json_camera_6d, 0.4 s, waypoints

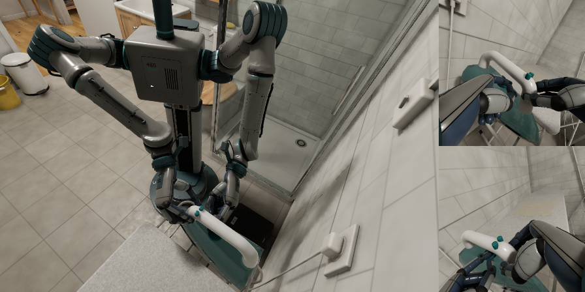R -71 175 545, 67 68 29, -41 67 -62, 30, tips 16 21 121, 21 65 123, 4 66 123, -12 64 119, -27 61 108. L -45 181 592, -84 53 9, -39 -71 59, 0, tips 33 -78 95, 31 -111 115, 5 -29 74, -8 -26 68, -19 -29 64. Camera 1500, 7 -66 -75
{"right": {"position": [-0.071, 0.175, 0.545], "rotation": [0.620, -0.299, -0.725, -0.407, 0.668, -0.623], "gripper": 0.030, "thumb": [0.016, 0.021, 0.121], "index": [0.021, 0.065, 0.123], "middle": [0.004, 0.066, 0.123], "ring": [-0.012, 0.064, 0.119], "little": [-0.027, 0.061, 0.108]}, "left": {"position": [-0.045, 0.181, 0.592], "rotation": [-0.382, -0.464, -0.800, -0.386, -0.706, 0.594], "gripper": 0.000, "thumb": [0.033, -0.078, 0.095], "index": [0.031, -0.111, 0.115], "middle": [0.005, -0.029, 0.074], "ring": [-0.008, -0.026, 0.068], "little": [-0.019, -0.029, 0.064]}}

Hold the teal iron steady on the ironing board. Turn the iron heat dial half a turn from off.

{"right": {"position": [-0.069, 0.174, 0.547], "rotation": [0.622, -0.299, -0.723, -0.403, 0.669, -0.624], "gripper": 0.015, "thumb": [0.017, 0.039, 0.117], "index": [0.021, 0.050, 0.120], "middle": [0.005, 0.059, 0.121], "ring": [-0.012, 0.063, 0.119], "little": [-0.028, 0.061, 0.108]}, "left": {"position": [-0.032, 0.177, 0.600], "rotation": [-0.377, -0.453, -0.808, -0.388, -0.715, 0.581], "gripper": 0.000, "thumb": [0.033, -0.078, 0.094], "index": [0.026, -0.111, 0.116], "middle": [0.005, -0.029, 0.075], "ring": [-0.008, -0.026, 0.069], "little": [-0.018, -0.029, 0.065]}}
